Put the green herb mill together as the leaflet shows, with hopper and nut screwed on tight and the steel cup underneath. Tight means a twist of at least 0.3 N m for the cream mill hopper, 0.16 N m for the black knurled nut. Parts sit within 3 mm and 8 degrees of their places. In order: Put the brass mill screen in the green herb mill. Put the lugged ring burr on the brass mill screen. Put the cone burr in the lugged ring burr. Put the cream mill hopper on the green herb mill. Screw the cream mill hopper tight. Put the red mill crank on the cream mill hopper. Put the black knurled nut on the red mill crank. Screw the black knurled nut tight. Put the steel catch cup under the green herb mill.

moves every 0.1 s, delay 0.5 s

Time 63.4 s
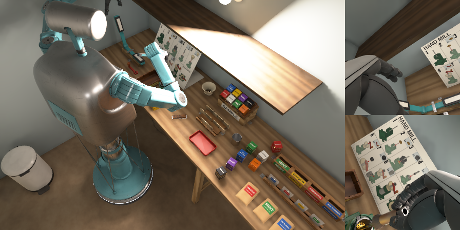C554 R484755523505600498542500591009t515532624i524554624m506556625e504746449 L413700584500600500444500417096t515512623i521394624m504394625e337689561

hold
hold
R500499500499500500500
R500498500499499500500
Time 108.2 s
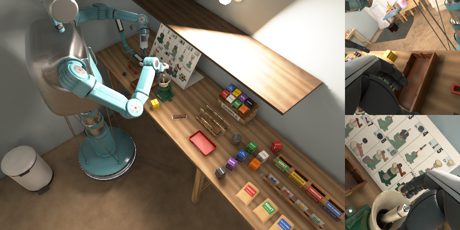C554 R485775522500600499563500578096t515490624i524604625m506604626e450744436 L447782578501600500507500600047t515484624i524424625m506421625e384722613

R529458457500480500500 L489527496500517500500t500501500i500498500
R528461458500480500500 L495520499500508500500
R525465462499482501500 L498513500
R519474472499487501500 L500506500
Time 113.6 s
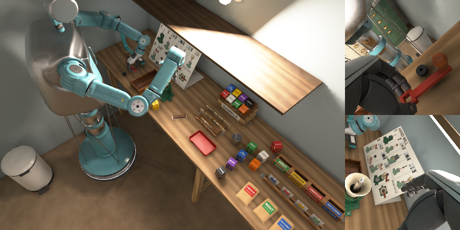C554 R505735492500600500518500598096t515489623i524604625m506605626e462720420 L430800566500600501577499564021t515472624i523436625m506437625e391730605

L495486480
L498494491
L499498497
hold
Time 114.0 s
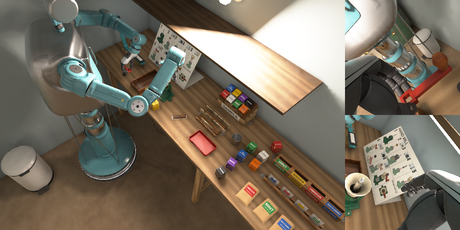C554 R505735492500600500518500598096t515489623i524604625m506605626e462719420 L425785547501600501577499564021t515472624i523436625m506437625e393728604

hold
hold
B501496500
B503490500
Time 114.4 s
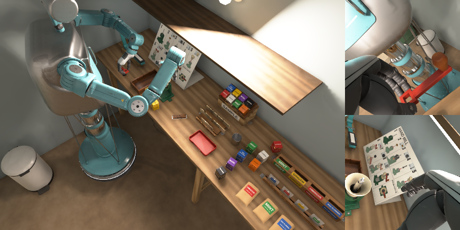C554 R505735492500600500518500598096t515489623i524604625m506605626e462719420 L423781542500600500577500564021t515472624i523436625m506437625e395727603

B506483500
B508476500
B510469500
B512463500
B514458500
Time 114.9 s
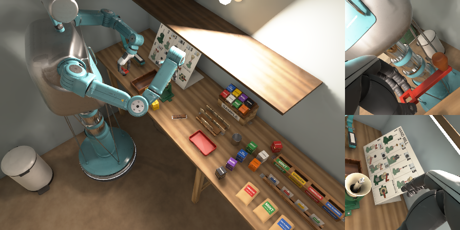C554 R506735491501600500518500598096t515489623i524604625m506605626e463719419 L423781541500600500577500564021t515472624i523436625m506437625e396727602

B515453500
B517448500
B519443499
B520439499
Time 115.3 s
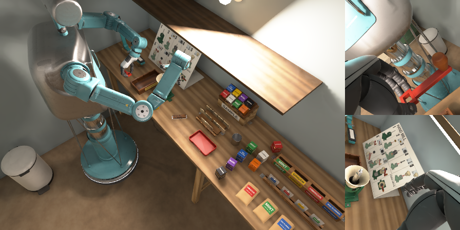C554 R513735482500600500518500598096t515489623i524604625m506605626e471719408 L431781531500600500577500564021t515472624i523436625m506437625e404727591

B520437500
B521435500
B522434500
B522433500
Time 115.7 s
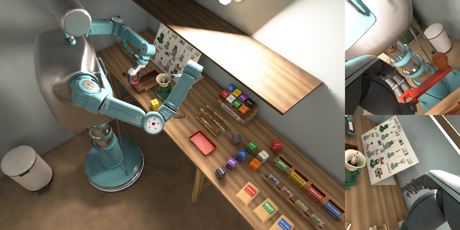C554 R527735464501600500518500598096t515489623i524604625m506605626e486719389 L445781514500600500577500564021t515472624i523436625m506437625e420727572

B522433500
B521433500
Lt500483495 B521435499
B520437499
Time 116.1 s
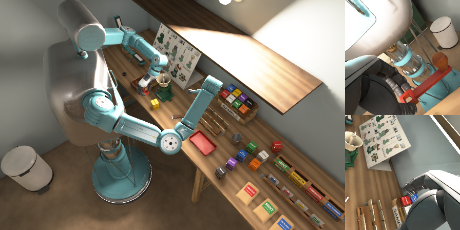C554 R546735440500600500518500598096t515489623i524604625m506605626e505719366 L464781490500600500577500564021t515472624i523436625m506437625e438727549

B520440500
B519444500
B517448500
B515453500
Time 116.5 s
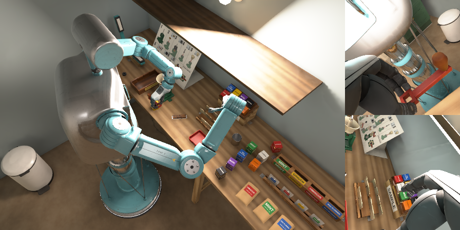C554 R566735416500600500518500598096t515489623i524604625m506605626e524719341 L483781466500600500577500564021t515472624i523436625m506437625e458727524

B513458500
B512464500
B510470500
B508477500
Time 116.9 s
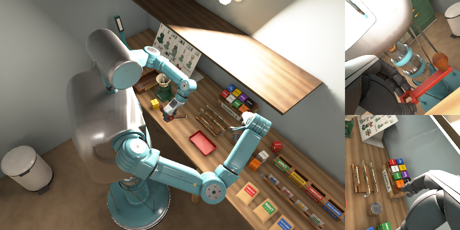C554 R583735394500600500518500598096t515489623i524604625m506605626e541719320 L501781444500600500577500564021t515472624i523436625m506437625e474727504

B505484500
B503490500
hold
hold
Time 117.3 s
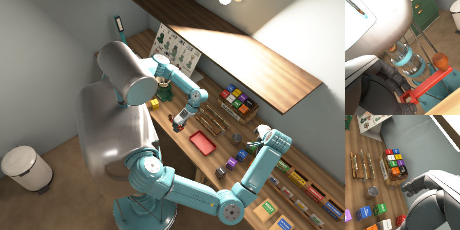C554 R594735379500600500518499598096t515489623i524604625m506605626e551719307 L512781429500600500577500564021t515472624i523436625m506437625e485727490

hold
hold
hold
hold
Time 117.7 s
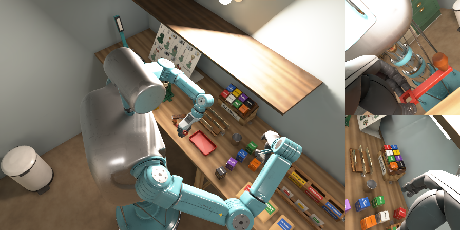C554 R598735374500600500518500598096t515489623i524604625m506605626e554719303 L516781424500600500577500564021t515472624i523436625m506437625e488727486

Le497507497
Le493518493
Le491524490
Le491525488
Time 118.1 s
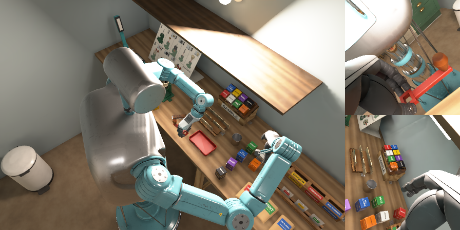C554 R598735375500600500518500598096t515489623i524604625m506605626e554719303 L516781424500600500577500564021t515472624i523436625m506437625e488727486

Le491524486
Le491524484
Le493518487
hold
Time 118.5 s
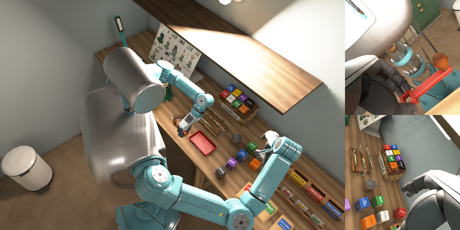C554 R598735375500600500518500598096t515489623i524604625m506605626e554719303 L516781424500600500577500564021t515472624i523436625m506437625e486733484

hold
L500498500
L500492499500495500500e501495505
L500482497501489500500e501488512
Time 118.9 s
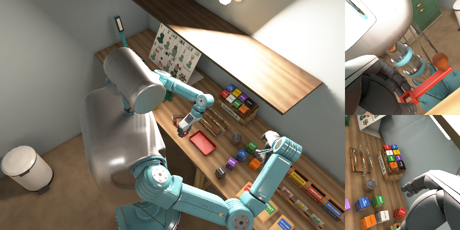C554 R598735375500600500518500598096t515489623i524604625m506605626e554719303 L516781424500600500577500564021t515472624i523436625m506437625e482743478

L500466494501480500500e501479520
L499455494500471501500e496478523
L493456503500465501500
L485465516500462501500
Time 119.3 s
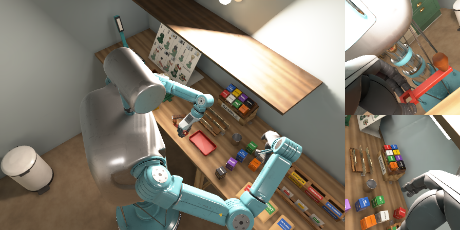C554 R598735375500600500518500598096t515489623i524604625m506605626e554719303 L516780424500600500577500564021t515472624i523436625m506437625e482742478

L475480534499461502500
L469494547499462502500
L468501549499465501500
L469502547499468501500
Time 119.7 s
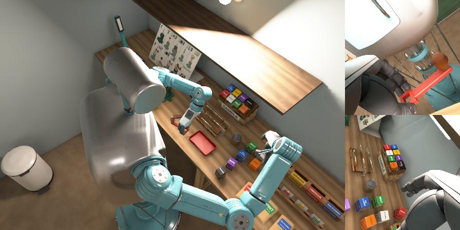C554 R598735374500600500518500598096t515489623i524604625m506605626e554719303 L516765422500600501551499586021t515472624i523436625m506437625e479734488

L471502545499470502500
L472502542500472502500
L474502541500474501500e455402494
L472502545500471501500e462410481
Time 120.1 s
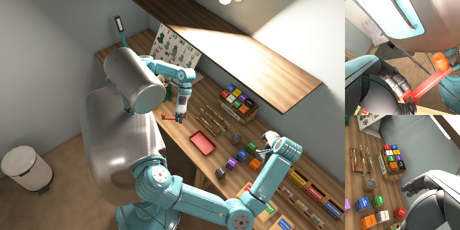C554 R598735375500600500518500598096t515489623i524604625m506605626e554719303 L505758438498600500497500600021t515472624i523436625m506437625e448724504

L468502554500465501500e462428470
L466502559501461501500
L469502559500460501500
L479501556499458501500
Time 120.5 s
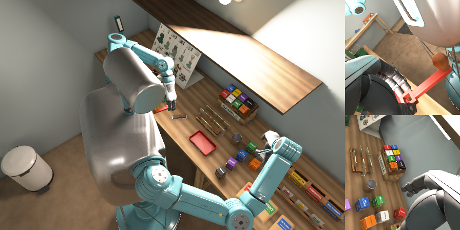C554 R598735375500600500518500598096t515489623i524604625m506605626e554719303 L492759455497600497456501590021t515472624i523436625m506437625e421688507

L491500554499456501500
L503499554499455501500
L511498553499453500500
L515498550499454500500
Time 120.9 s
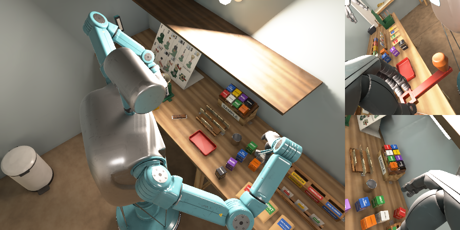C554 R598735374500600500518500598096t515489623i524604625m506605626e554719303 L479760478498600496417501556021t515472624i523436625m506437625e406666494

L516498546499457500500e556471510
L514502539499464500500e558479510
L512508529500472499500e552490510
L508511517500482499500e538499509
